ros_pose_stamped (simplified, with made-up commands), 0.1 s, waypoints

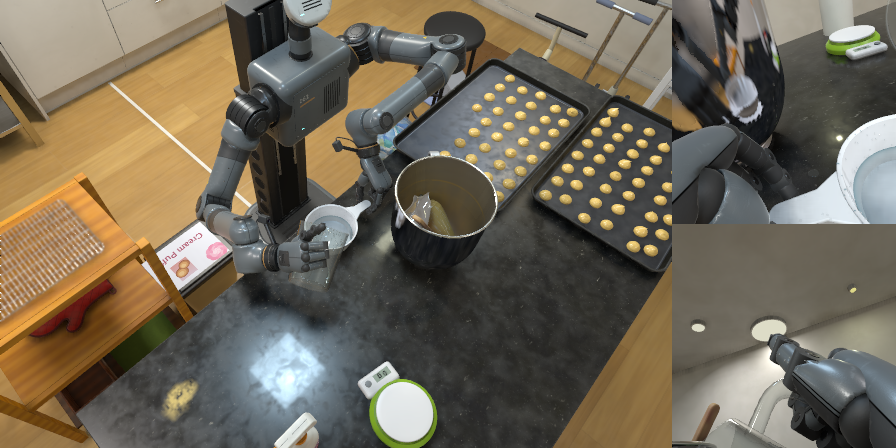R 551 -370 213, 59 80 -8, 53 -31 79, 0, tips 68 95 79, 25 42 60, 6 42 54, -14 42 48. L 453 -148 61, 0 -34 -94, -100 1 0, 13, tips 17 -26 124, 25 -67 125, 6 -44 65, -13 -42 58. Camera 902 -769 1111, -37 41 -83, 72 69 2
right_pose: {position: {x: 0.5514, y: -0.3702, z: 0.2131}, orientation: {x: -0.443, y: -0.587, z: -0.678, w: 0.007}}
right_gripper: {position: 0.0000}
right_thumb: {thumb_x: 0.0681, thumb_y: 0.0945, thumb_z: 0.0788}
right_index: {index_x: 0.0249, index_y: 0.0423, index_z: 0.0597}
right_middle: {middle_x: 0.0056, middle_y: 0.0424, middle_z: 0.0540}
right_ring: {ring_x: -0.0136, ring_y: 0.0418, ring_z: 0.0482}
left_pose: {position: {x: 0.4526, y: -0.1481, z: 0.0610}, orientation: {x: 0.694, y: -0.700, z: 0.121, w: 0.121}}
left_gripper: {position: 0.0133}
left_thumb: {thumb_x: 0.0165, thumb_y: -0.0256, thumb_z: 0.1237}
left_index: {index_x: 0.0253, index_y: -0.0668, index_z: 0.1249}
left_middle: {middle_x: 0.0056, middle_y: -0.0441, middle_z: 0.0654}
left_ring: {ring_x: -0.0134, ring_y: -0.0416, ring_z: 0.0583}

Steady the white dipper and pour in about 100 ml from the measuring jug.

right_pose: {position: {x: 0.5597, y: -0.3879, z: 0.2212}, orientation: {x: -0.464, y: -0.543, z: -0.698, w: 0.049}}
right_thumb: {thumb_x: 0.0670, thumb_y: 0.0948, thumb_z: 0.0794}
right_index: {index_x: 0.0248, index_y: 0.0430, index_z: 0.0575}
right_middle: {middle_x: 0.0056, middle_y: 0.0461, middle_z: 0.0544}
right_ring: {ring_x: -0.0137, ring_y: 0.0441, ring_z: 0.0461}
left_pose: {position: {x: 0.4523, y: -0.1488, z: 0.0611}, orientation: {x: 0.693, y: -0.700, z: 0.120, w: 0.122}}
left_gripper: {position: 0.0000}
left_thumb: {thumb_x: 0.0185, thumb_y: -0.0286, thumb_z: 0.1226}
left_index: {index_x: 0.0253, index_y: -0.0652, index_z: 0.1240}
left_middle: {middle_x: 0.0056, middle_y: -0.0444, middle_z: 0.0687}
left_ring: {ring_x: -0.0134, ring_y: -0.0416, ring_z: 0.0614}
